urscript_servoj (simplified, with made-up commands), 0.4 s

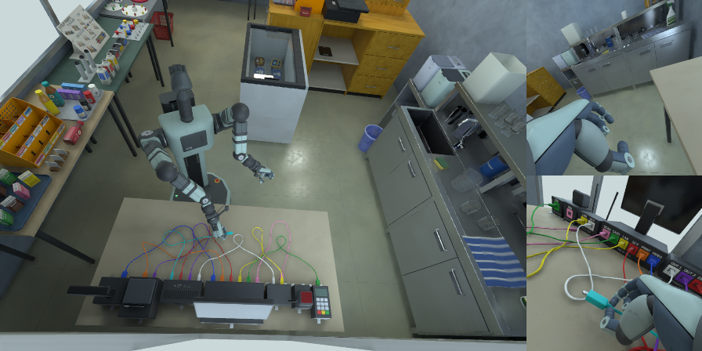R joints 112 -1 31 87 26 20 32, 615 -29 30, 17 41 -90, 92 -40 0, 0, tips 15 29 91, 16 44 92, 6 38 53, -8 35 48. L joints 145 0 11 130 46 2 102, 456 311 135, 42 0 -91, 1 -100 0, 22, tips 14 -16 90, 14 -63 91, 5 -36 62, -8 -34 55. Torso joints 690. Base. Camera 1043 -201 1336, -44 35 -83, 48 87 12
right: servoj([1.9560, -0.0138, 0.5496, 1.5251, 0.4596, 0.3416, 0.5640])
right: rq_move(255)
right: set_thumb([0.015, 0.029, 0.091])
right: set_index([0.016, 0.044, 0.092])
right: set_middle([0.006, 0.038, 0.053])
right: set_ring([-0.008, 0.035, 0.048])
left: servoj([2.5346, -0.0066, 0.1942, 2.2623, 0.8054, 0.0434, 1.7730])
left: rq_move(186)
left: set_thumb([0.014, -0.016, 0.090])
left: set_index([0.014, -0.063, 0.091])
left: set_middle([0.005, -0.036, 0.062])
left: set_ring([-0.008, -0.034, 0.055])
set_torso([0.690])
set_base([0.000, 0.000, 0.0000])

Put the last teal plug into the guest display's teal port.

right: servoj([2.0259, 0.0215, 0.5674, 1.6027, 0.5226, 0.3397, 0.6269])
right: set_thumb([0.015, 0.034, 0.088])
right: set_index([0.017, 0.039, 0.089])
right: set_middle([0.006, 0.037, 0.053])
right: set_ring([-0.008, 0.036, 0.047])
left: servoj([2.5353, -0.0068, 0.1945, 2.2641, 0.8056, 0.0442, 1.7743])
left: rq_move(188)
left: set_thumb([0.014, -0.015, 0.090])
left: set_index([0.013, -0.063, 0.091])
left: set_middle([0.005, -0.037, 0.063])
set_base([0.000, 0.000, -0.0001])
